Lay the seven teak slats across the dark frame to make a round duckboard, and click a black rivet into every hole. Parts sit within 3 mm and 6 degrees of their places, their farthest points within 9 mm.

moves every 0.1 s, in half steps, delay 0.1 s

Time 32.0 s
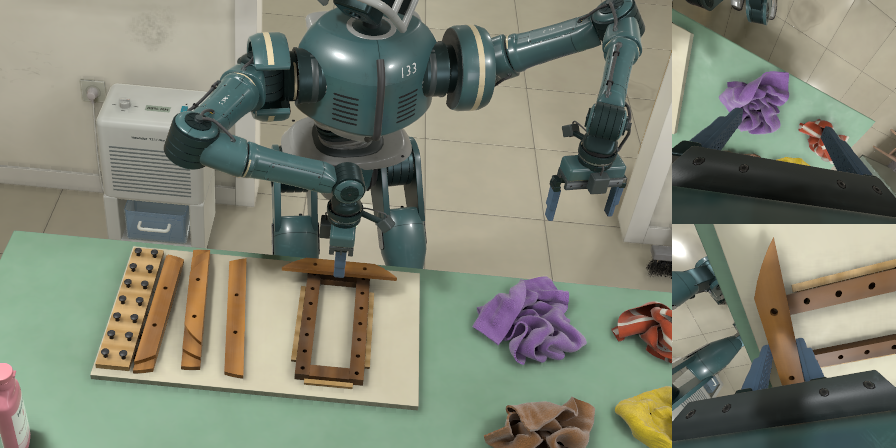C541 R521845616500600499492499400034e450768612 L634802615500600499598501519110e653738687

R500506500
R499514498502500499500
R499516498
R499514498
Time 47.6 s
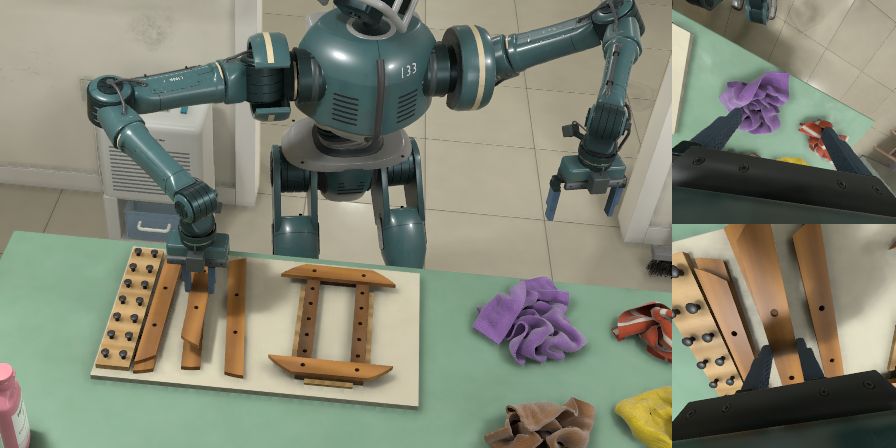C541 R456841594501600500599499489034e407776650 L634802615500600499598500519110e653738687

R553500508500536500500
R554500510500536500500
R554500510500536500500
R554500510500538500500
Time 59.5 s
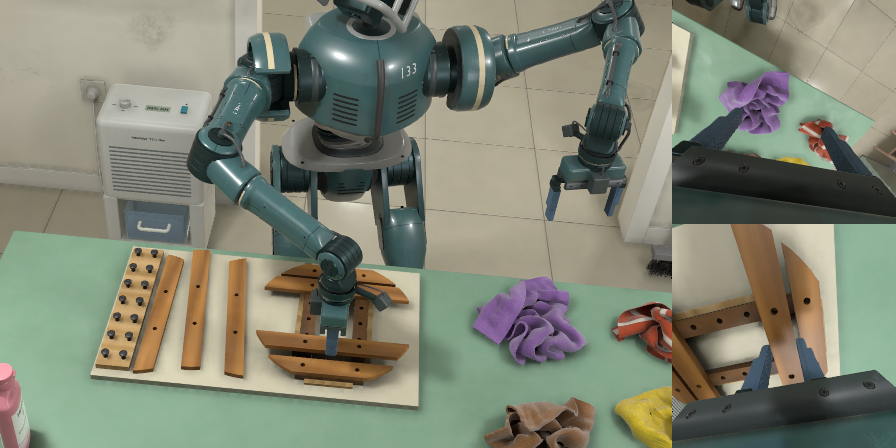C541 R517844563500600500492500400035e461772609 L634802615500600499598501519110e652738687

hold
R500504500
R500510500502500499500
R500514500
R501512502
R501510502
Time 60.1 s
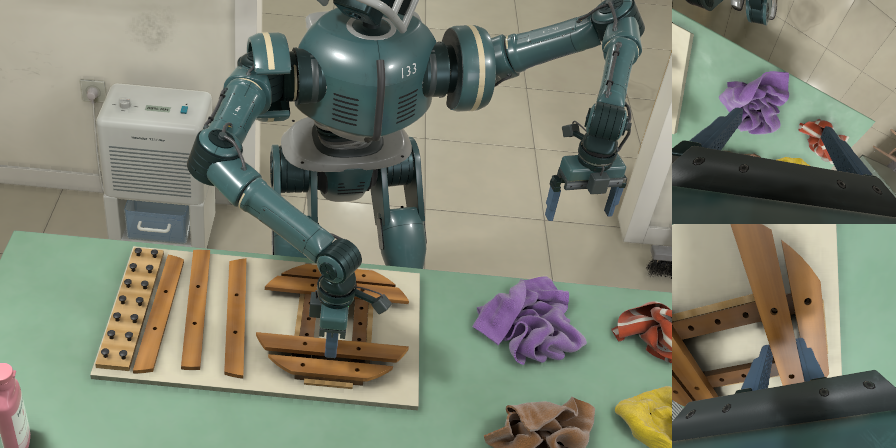C541 R517847563500600500492500400035e461774609 L634802615500600499598501519110e652738687

R500506500
R500504500500502500500
R500502500500502500510
R500500500500500500507
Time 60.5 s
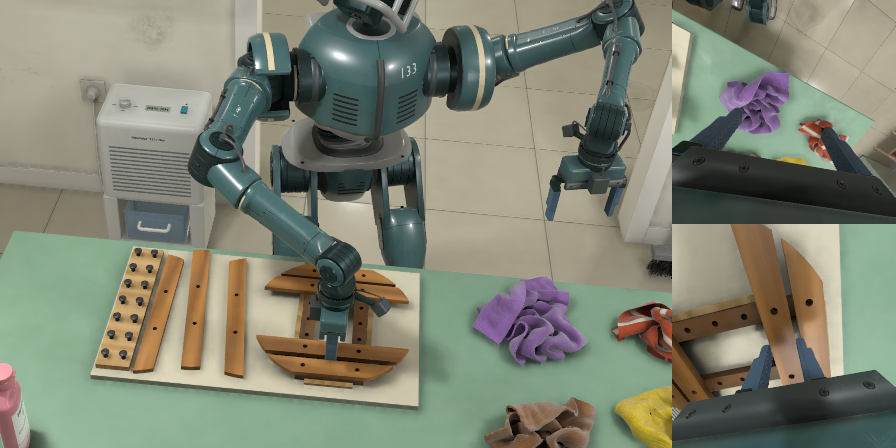C541 R518848563500600500492500400035e461774609 L634802615500600499598501519110e652738687

hold
hold
hold
hold
R493488504500488500500
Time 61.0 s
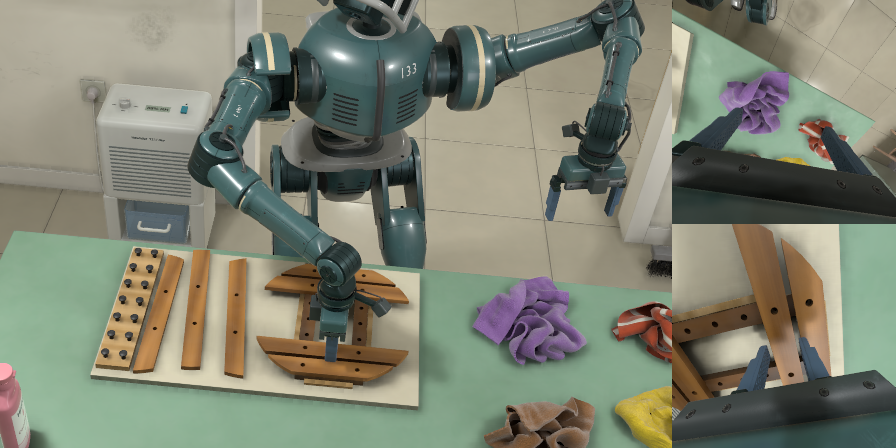C541 R518848563500600500492500400042e461774609 L634802615500600499598501519110e652738687

R484478509500476500505
R473484513500468500500
R466496517500462500500
R463500519500460500500
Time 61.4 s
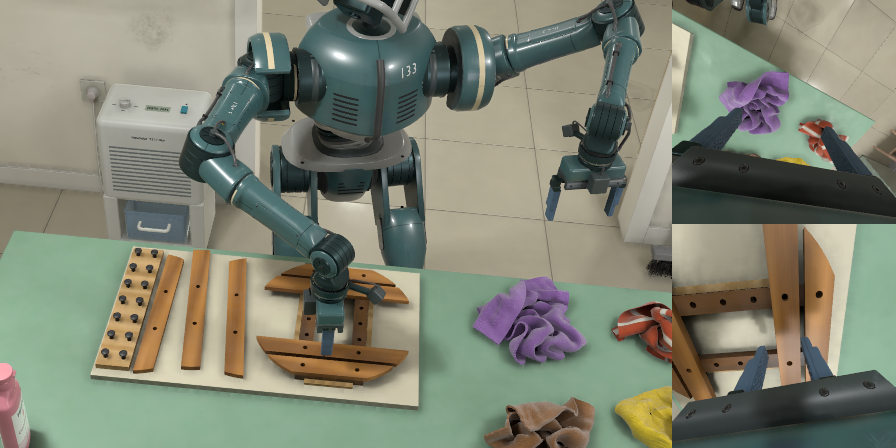C541 R512845566500600500515500401047e455773610 L634802615500600499598501519110e652738687

R461500521500460500500
R461502521500462500500
R461502521500462500500
R463502519500462500500
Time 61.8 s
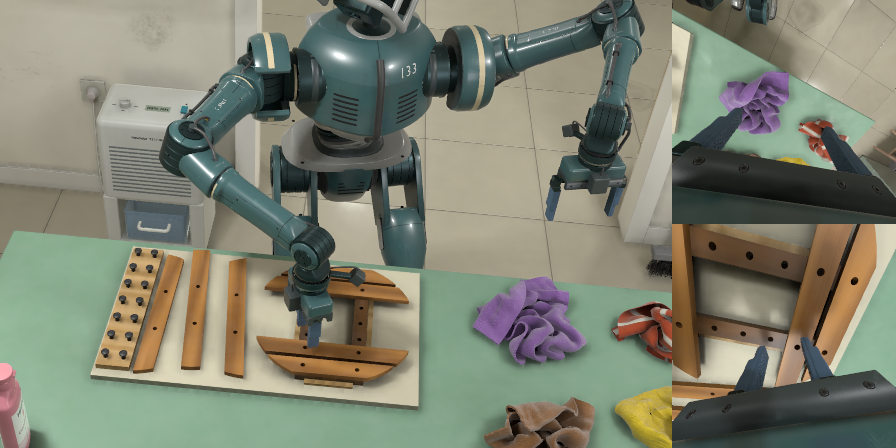C541 R504845571500600500543500410047e446773614 L634802615500600499598501519110e652738687

R463502519501460502500e464492518
R461502521501460502500
R461500521502462499500
R463500519502462499500
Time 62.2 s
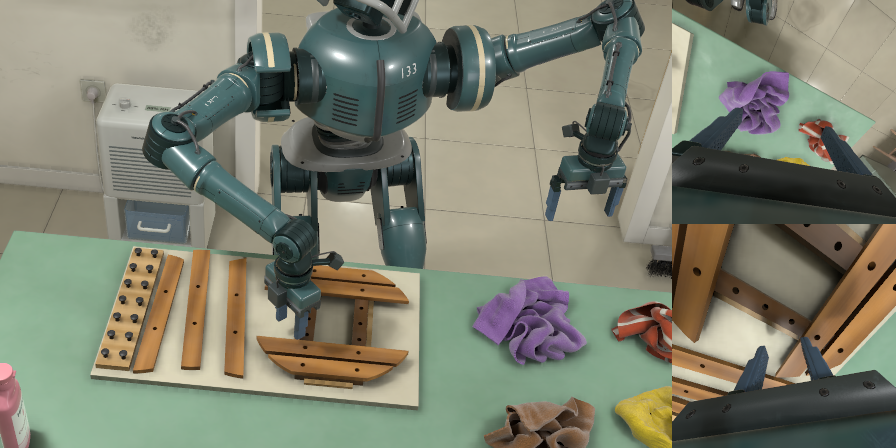C541 R496845575500600500567500426047e438772618 L634802615500600499598501519110e652738687

R463502519500462500500
R461502521500460500500
R461502521501460502500
R463500519501462502500
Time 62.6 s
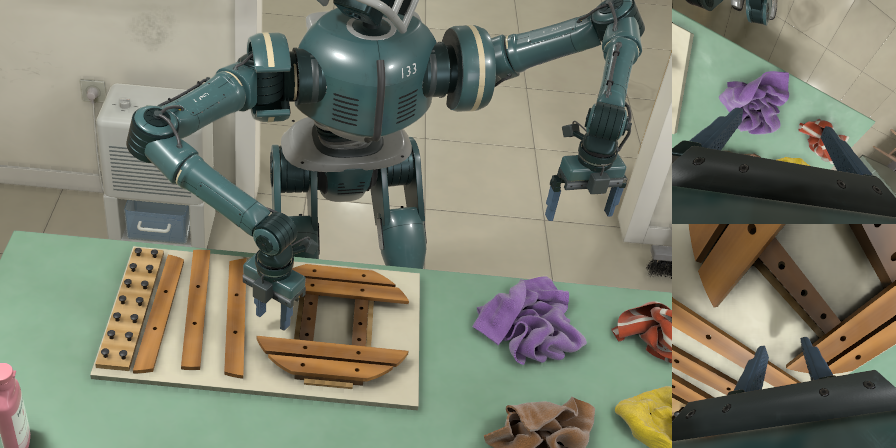C541 R488846579500600500586500449047e430773623 L634802615500600499598501519110e652738687

R463502519500462500500
R463502519500462500500
R463502519500460500500
R463500519500460500500
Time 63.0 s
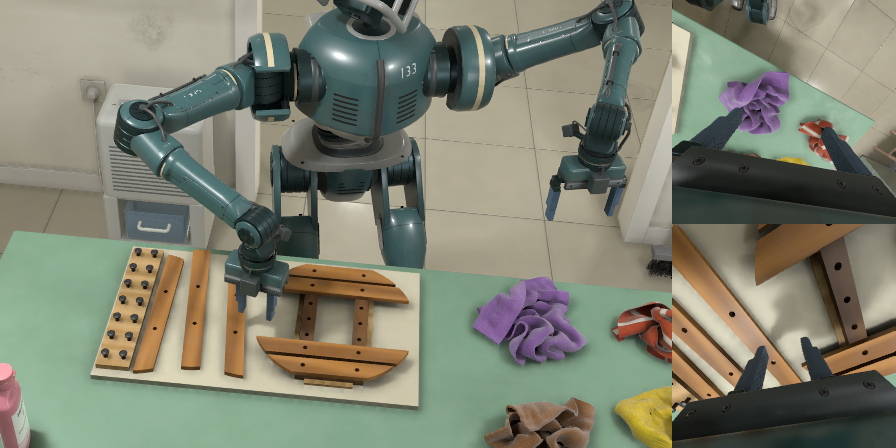C541 R479846584500600500597500476047e423774629 L634802615500600499598501519110e652738687

R463500519500462500500e472494531
R465502520500466500500e475496529
R472502516501472502500
R484500509501482502500
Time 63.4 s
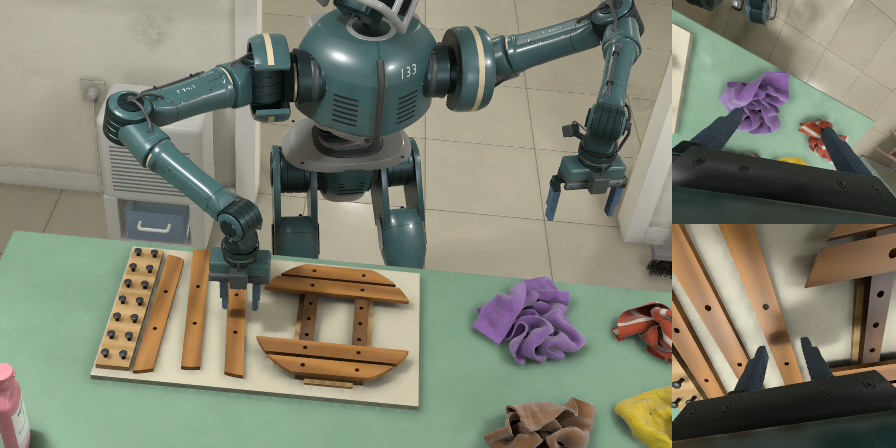C541 R472846588500600500600500502047e417773635 L634802615500600499598501519110e652738687

R495500503
hold
hold
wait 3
R500512500
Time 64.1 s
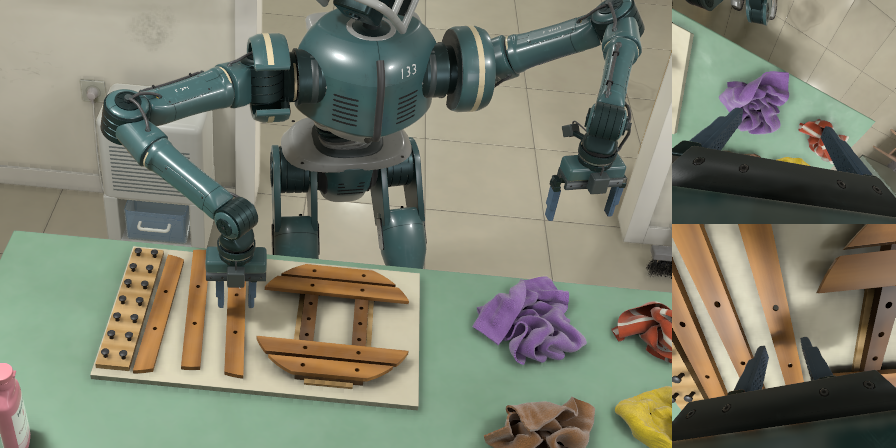C541 R472846588500600500600500505047e417774636 L634802615500600499598501519110e652738687

R500526500500502500500
R498528501
R498522501
R500516500
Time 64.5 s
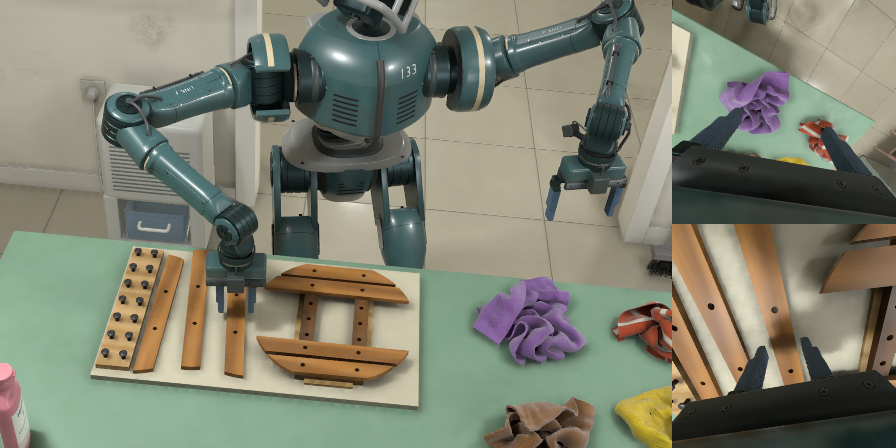C541 R471851588500600500600500504047e417775635 L634802615500600499598500519110e652738687

R500510500
R500506500
hold
hold
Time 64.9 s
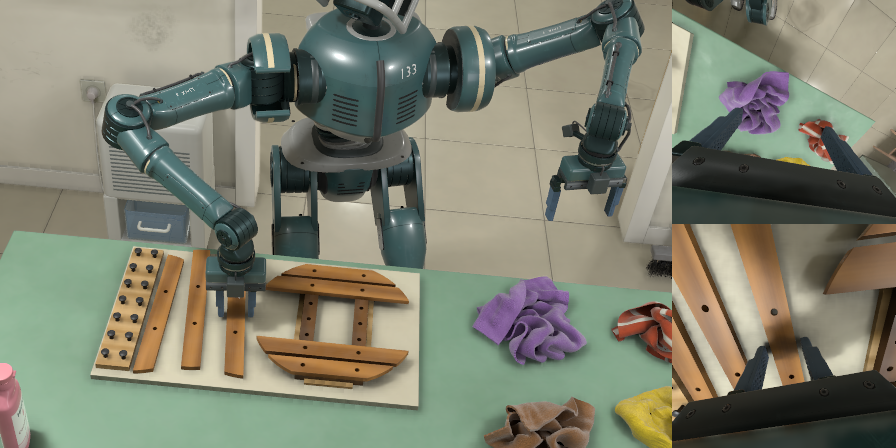C541 R471853588500600500600500504047e418776635 L634802615500600499598501519110e652738687

R500500500501500497475
hold
R500500500500500500500
hold
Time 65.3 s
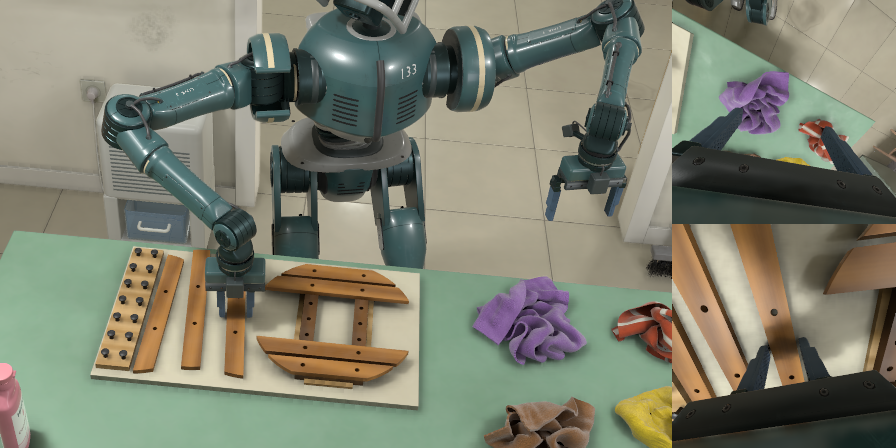C541 R471853588501600500600499504035e417776635 L634802615500600499598501519110e652738687

hold
hold
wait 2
R500484500
R500466500
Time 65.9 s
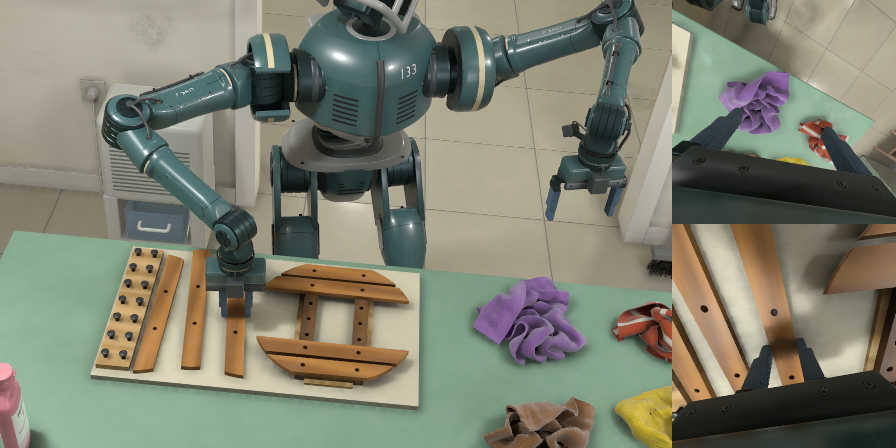C541 R472852588500600500600500504035e417776635 L634802615500600499598500519110e652738687

R502450499500506500500
R504448500500514500500
R517462502500524500500
R530480503500532500500
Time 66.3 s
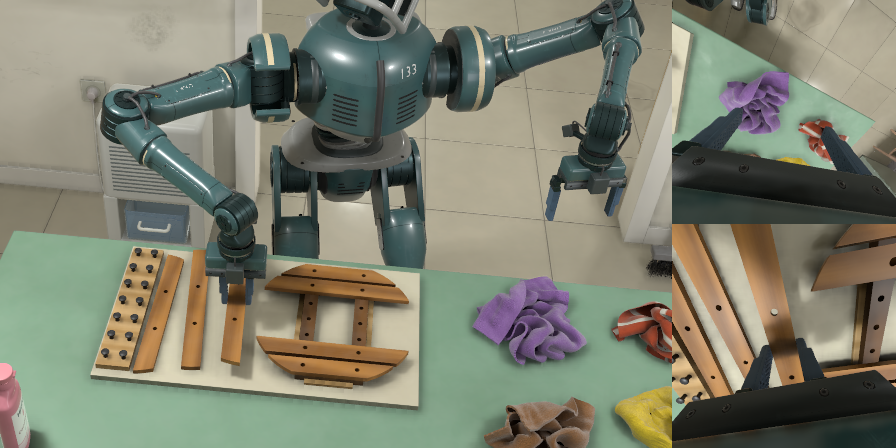C541 R473842588501600500600499494035e417773636 L634802615500600499598500519110e652738687

R538492506500536500500
R538498506500538500500e518486480
R540500505500538500500e520486479
R540500505500538500500e520492479
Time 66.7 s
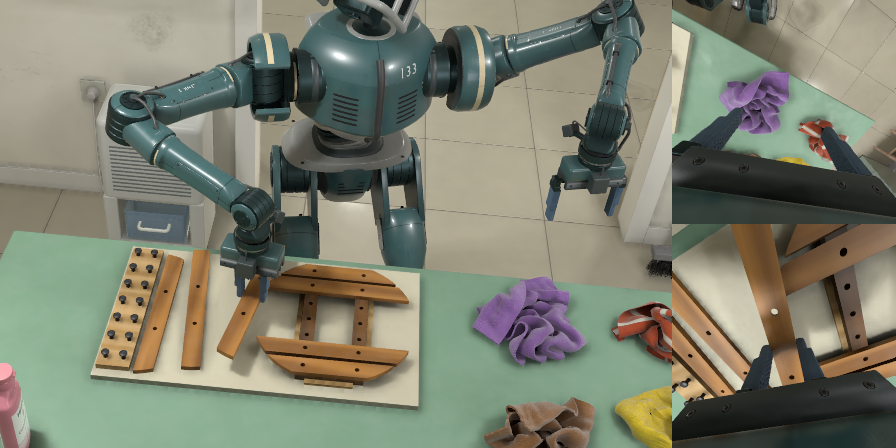C541 R481841589500600500594500466035e421771631 L634802615500600499598500519110e652737687

R541500506500538500500
R540498505500538500500
R538500506500538500500
R538500506500538500500
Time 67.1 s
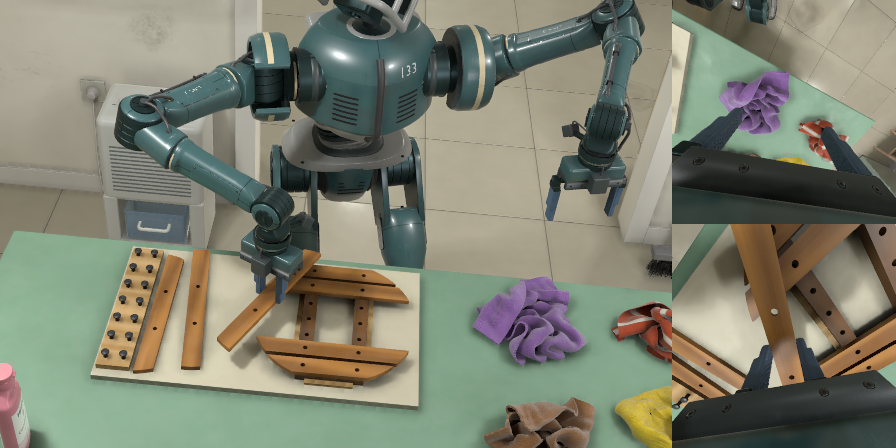C541 R490841591500600500581500441035e426770626 L634802615500600499598500519110e652737687

R541500506499538498500
R540498505499538498500
R540498505500538500500
R538500506500538500500
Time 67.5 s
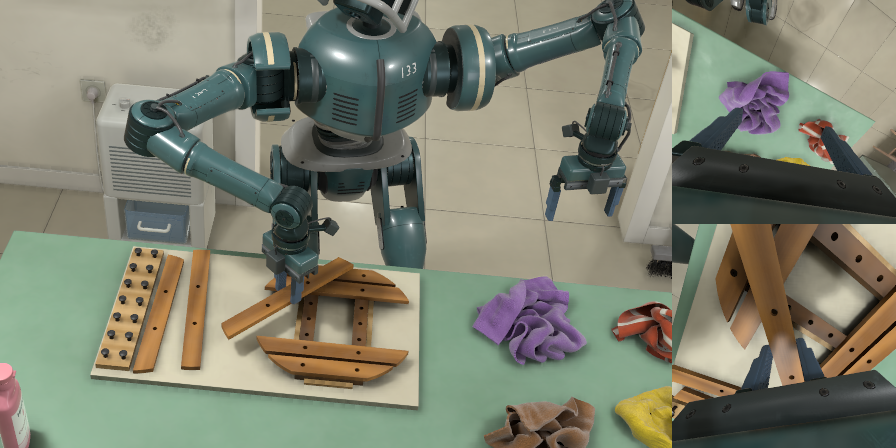C541 R498841592500600500560500420035e432770622 L634802615500600499598500519110e652737687

R538500506500536500500
R540500505500536500500
R540500505502538499500e531492482
R540500505499538498500e532490484
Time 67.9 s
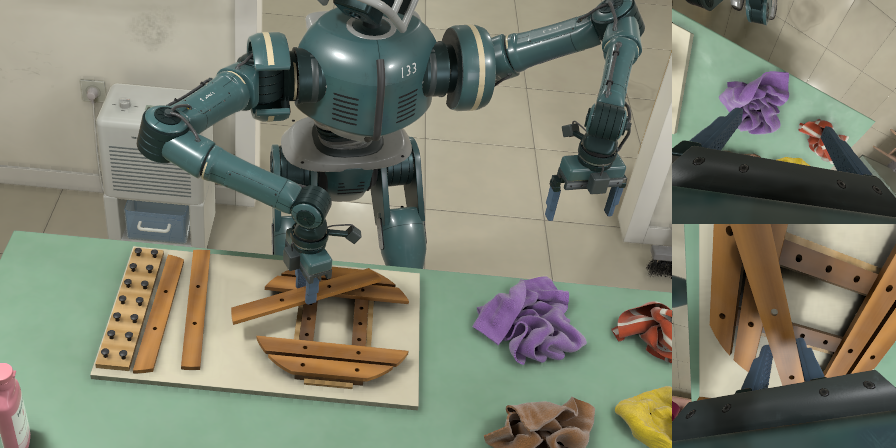C541 R507841593500600500536500407035e439769618 L634802615500600499598500519110e652737687

R538498506499538498500
R538498506500538500500
R540500505500538500500
R538506506500536500500
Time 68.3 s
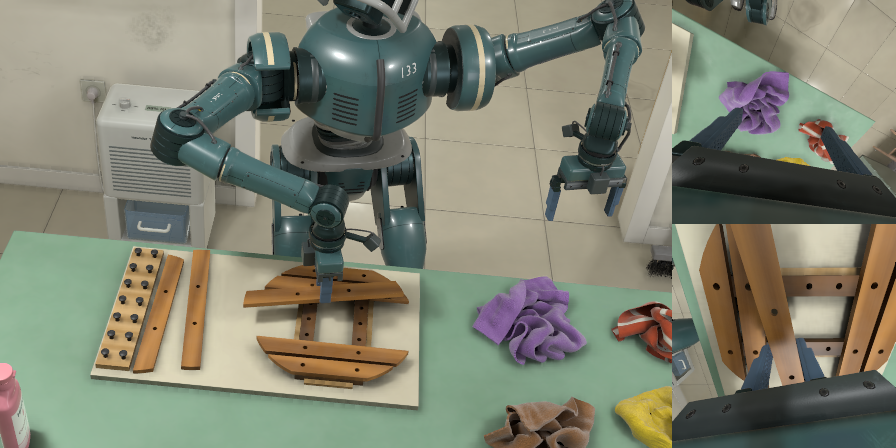C541 R515841594500600500508500400035e446768614 L634802615500600499598500519110e652737687

R528514504500528500500
R518518503500518500500
R508514502500510500500
hold
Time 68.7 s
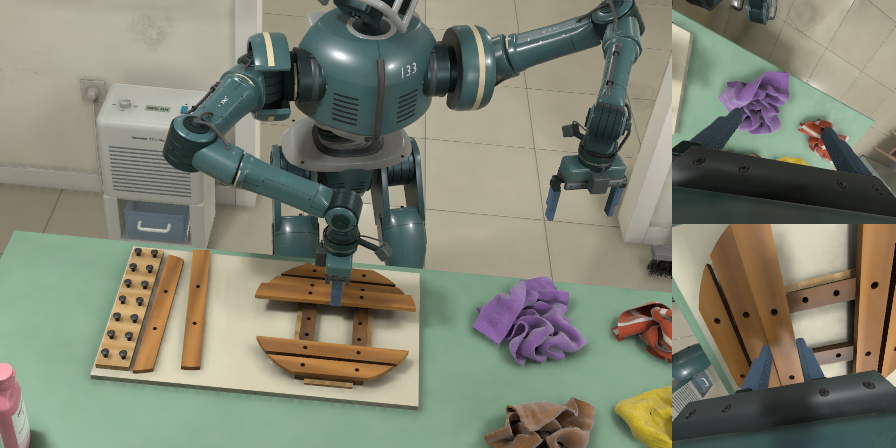C541 R520845595500600500492500400035e450770612 L634802615500600499598500519110e652737687

hold
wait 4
R502502499
R501506497
R500512500
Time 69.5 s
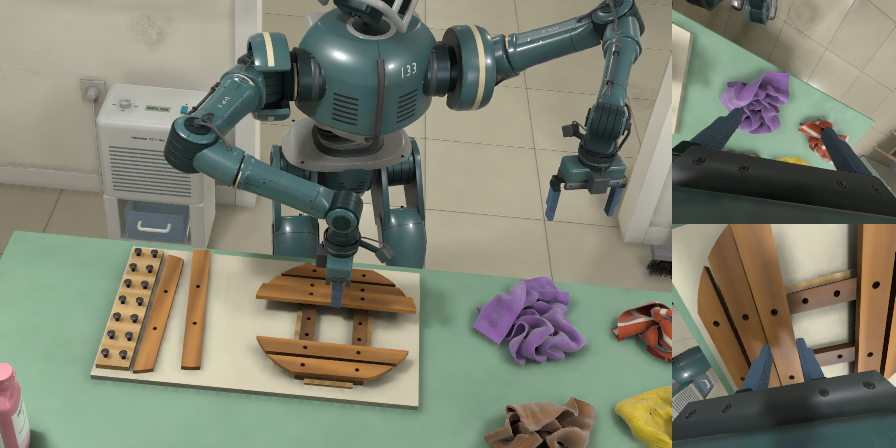C541 R520845594500600500492500400035e450770612 L634802615500600499598501519110e652737687

R500514500
R500510500
R500506500
hold
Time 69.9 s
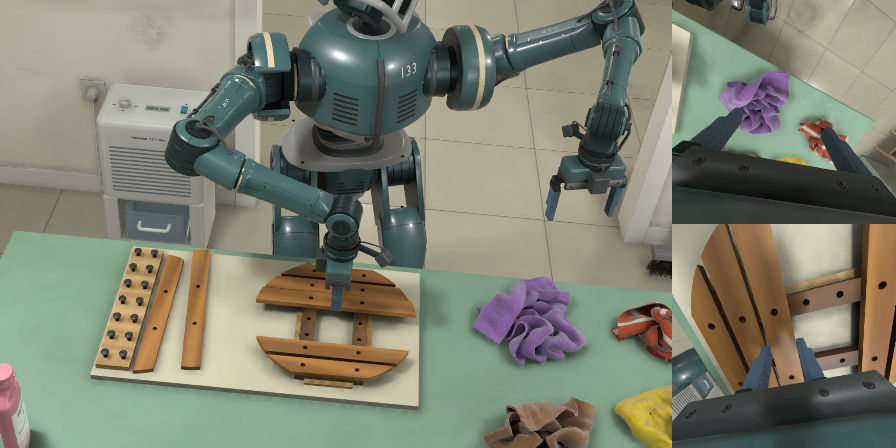C541 R520848594500600500492500400035e451771612 L634802615500600499598501519110e652737687

R500502500500500500510
R500500500500500500507
hold
hold
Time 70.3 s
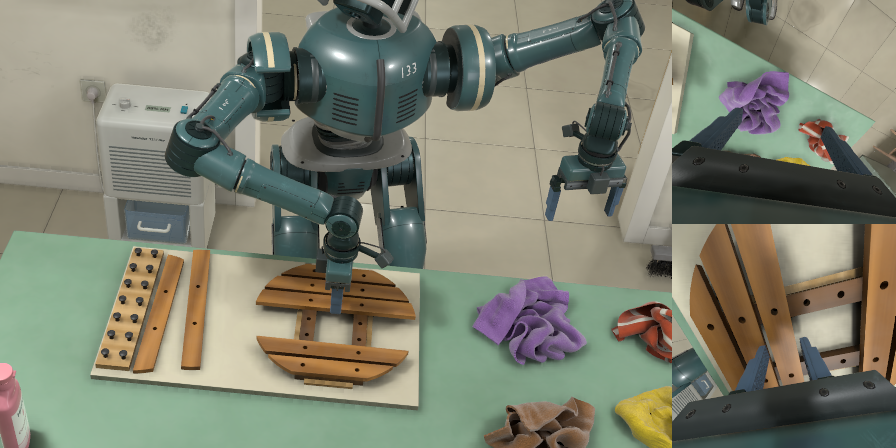C541 R520848594500600500492500400042e451771612 L634802615500600499598501519110e652737687

hold
hold
R488488500500488500500
R476478498500476500504
R460484498500468500500
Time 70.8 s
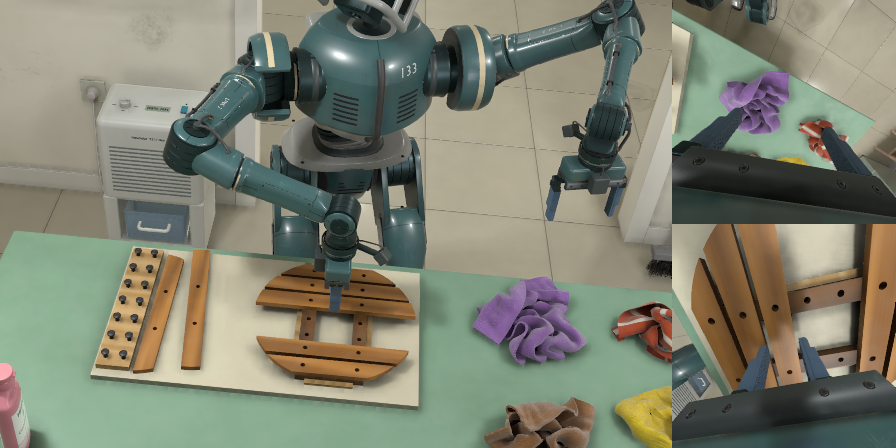C541 R518845594500600500501500400046e448770613 L634802615500600499598501519110e652737687

R449496500500464500500
R443500498500462500500
R443500498500462500500
R443502498500460500500e453498527
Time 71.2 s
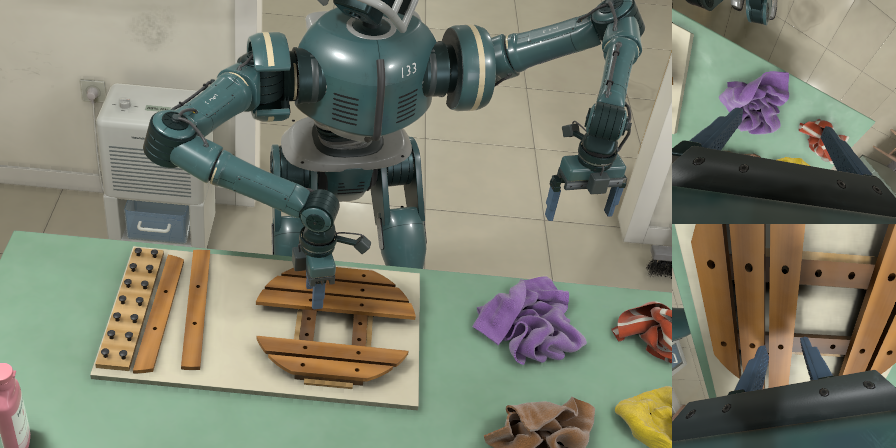C541 R506845594501600500528499404046e438771618 L634802615500600499598501519110e652737687

R443502498501460502500e456498528
R445502497501462502500e459500529
R444502500500462500500e458506531
R444500500500460500500e459502533
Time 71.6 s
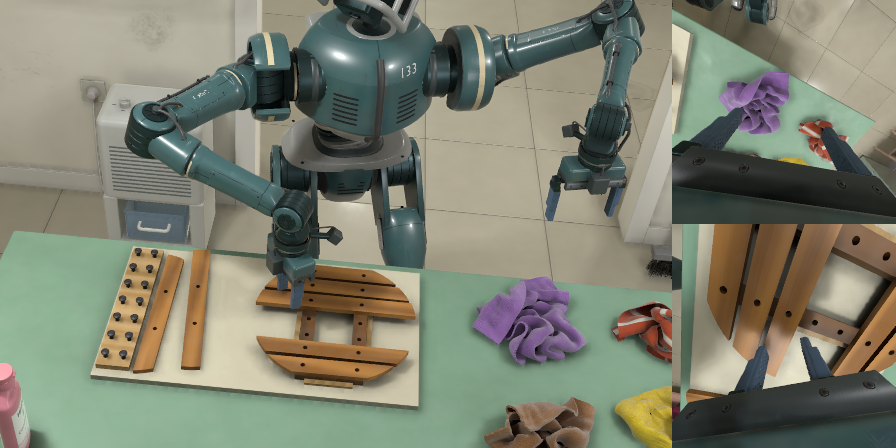C541 R494845594500600500555500417046e428771625 L634802615500600499598501519110e652737687

R443502498500460500500
R445502497500460500500
R443502498501460502500
R443502498501462502500
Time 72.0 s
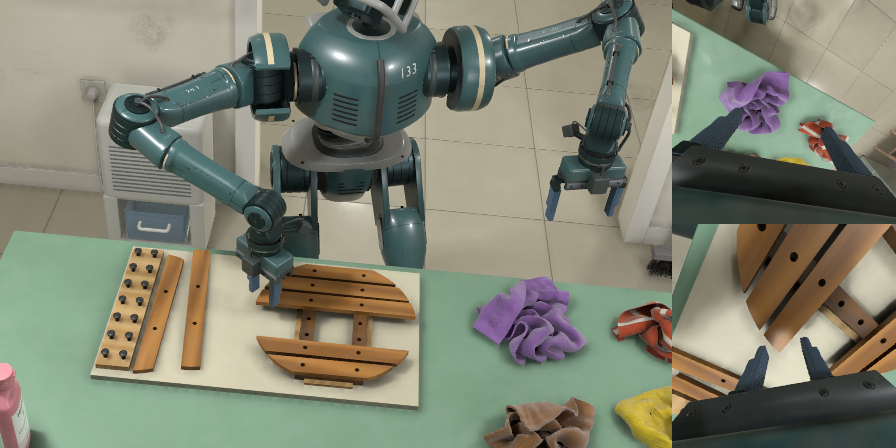C541 R482846594501600500577500437046e420772632 L634802615500600499598501519110e652738687

R443502498500462500500
R443500498500460500500
R443500498500460500500
R443500498500460500500
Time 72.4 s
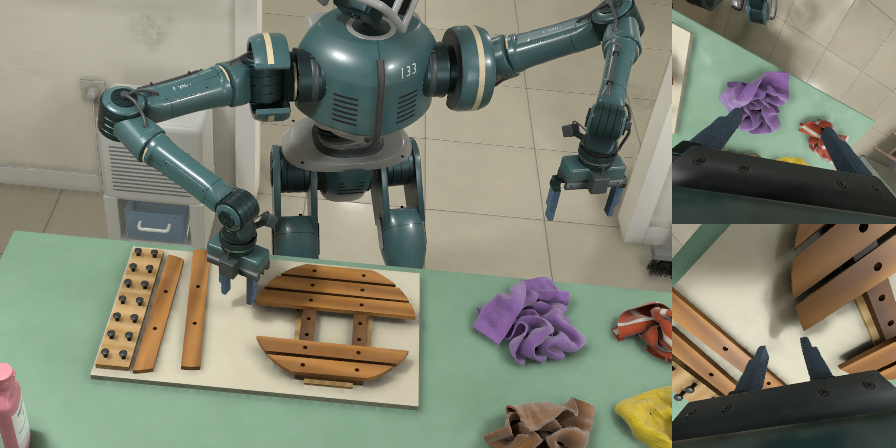C541 R469846593501600500592499462046e413774640 L634802615500600499598501519110e652738687

R443502498501462502500
R443502498501462502500
R445502497500462500500
R451502499500466500500
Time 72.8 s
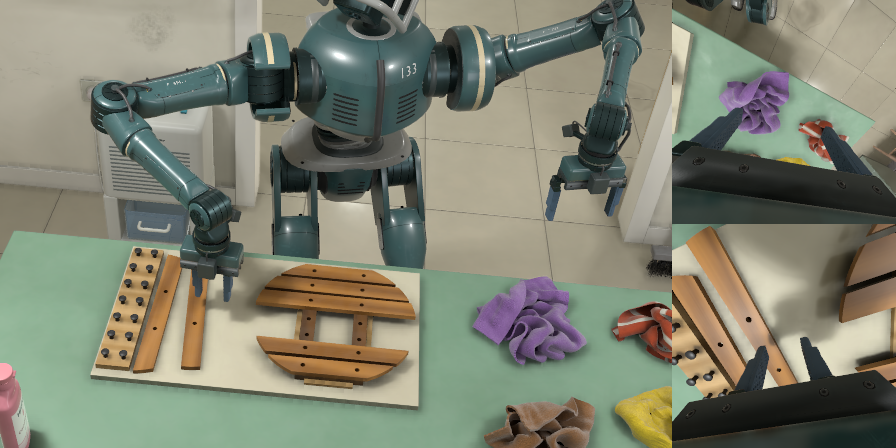C541 R457846593501600500599499490046e409776648 L634802615500600499598501519110e652738687

R461500500500472500500
R479500500500484500500
hold
hold
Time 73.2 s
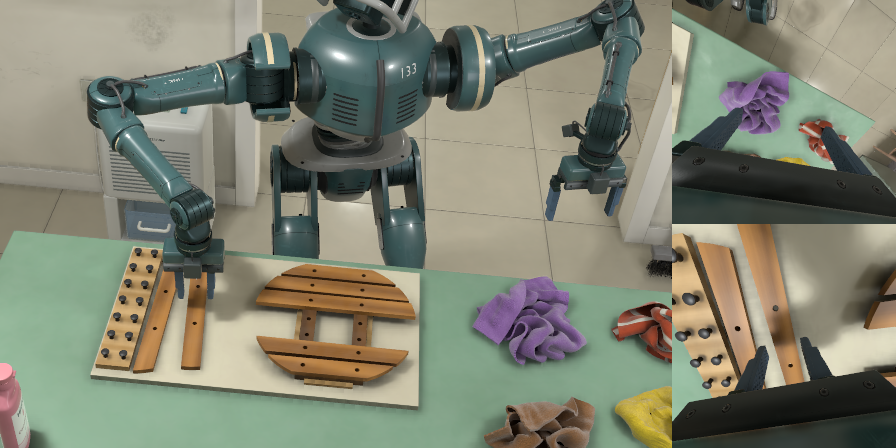C541 R452846593501600500600499503046e407777651 L634802615500600499598501519110e652738687

R500500500
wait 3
R500514500498498501500
R500526500
R500528500
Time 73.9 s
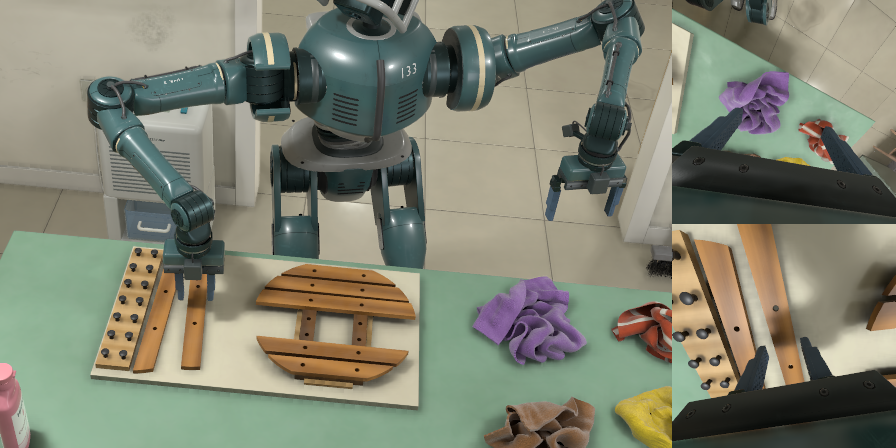C541 R452849593500600500600500504046e407777651 L634802615500600499598501519110e652738687

R500522500e504494495
R500516500e503494494
R500510500
hold
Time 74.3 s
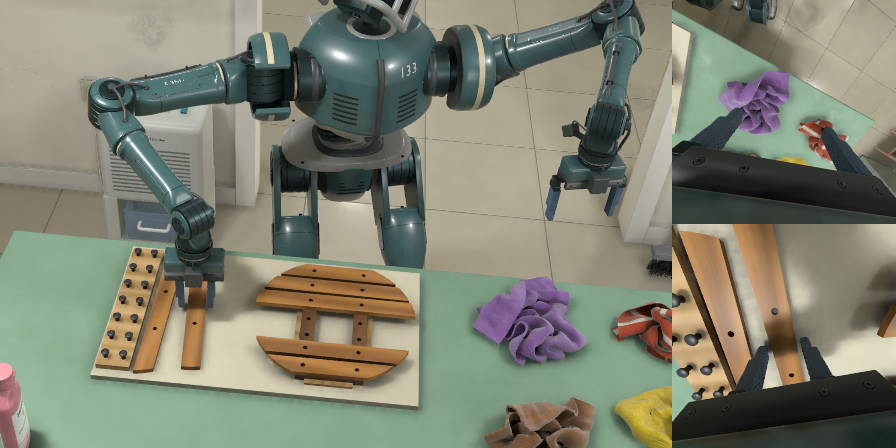C541 R452853593500600500600500504046e408777650 L634802615500600499598501519110e652737687

R500502500
R500500500500500500476
hold
hold
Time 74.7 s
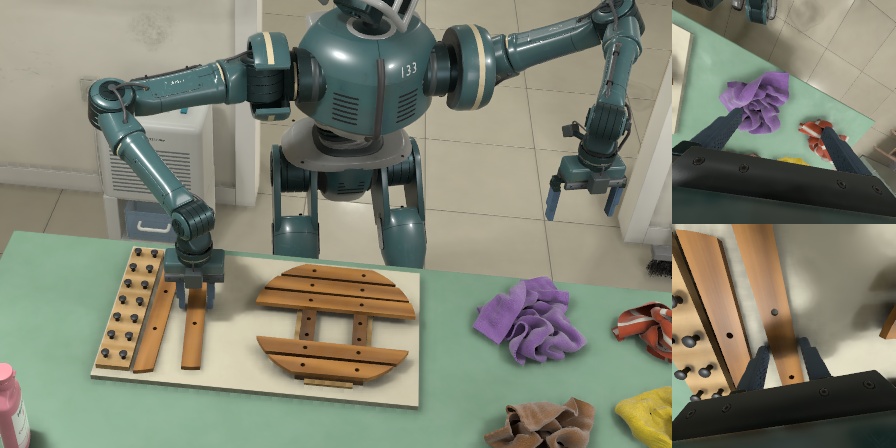C541 R452853593500600500600500504035e408777650 L634802615500600499598501519110e652737687

hold
hold
hold
R500484500
R500466500
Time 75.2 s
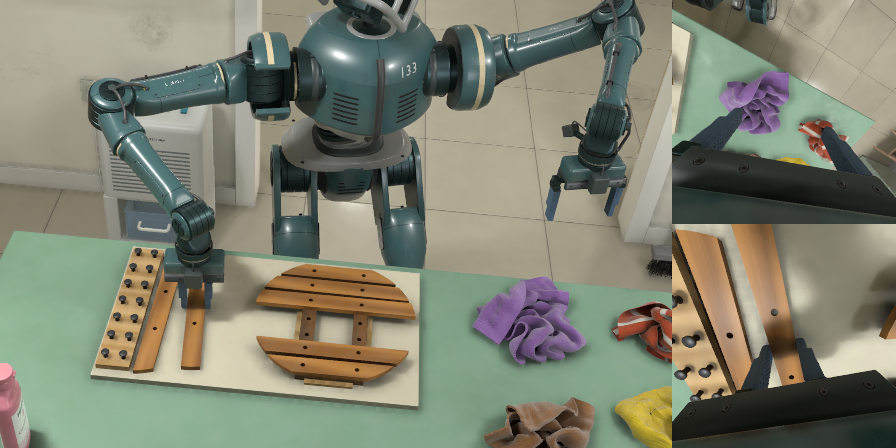C541 R452852593500600500600500503035e407777650 L634802615500600499598501519110e652737687

R504448500500508500500
R511444498501516502500
R529460494500524500500
R547482493500532500500
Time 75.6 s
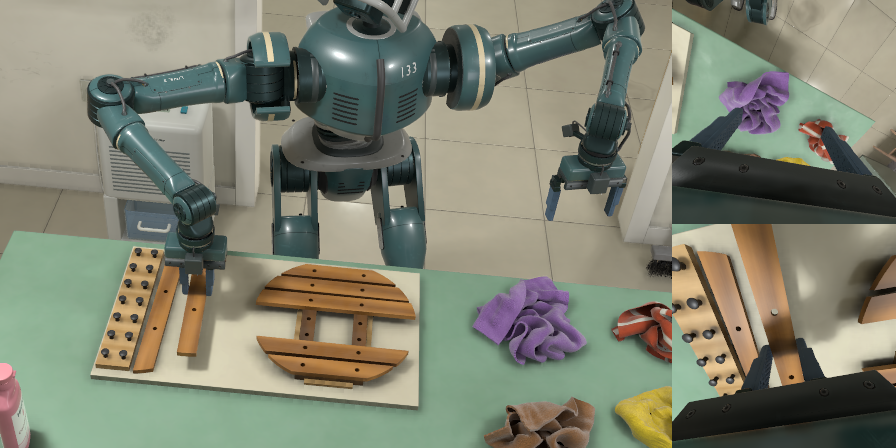C541 R455842593500600500600500493035e408775649 L634802615500600499598501519110e652737687

R554496494500536500500
R554500494500538500500
R554500494500538500500
R554500494500538500500
